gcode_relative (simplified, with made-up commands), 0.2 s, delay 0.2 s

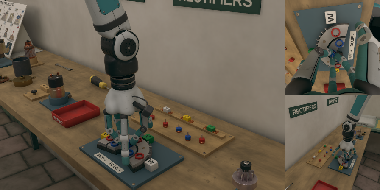R 476 -19 869, 0 0 -100, -57 82 -1, 11, tips 0 -13 147, 89 -29 145, 8 11 146, -8 12 146, -90 -29 145. Camera 98 -645 1309, 52 76 -40, 81 -59 -5

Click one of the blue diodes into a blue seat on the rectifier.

G91 G1 X0.0 Y0.0 Z0.0 A0.0 B0.0 C0.0 S11.4
M100 (thumb) 0.0 -6.0 2.0
M100 (middle) 3.0 3.1 1.1
M100 (ring) -2.1 5.1 2.1
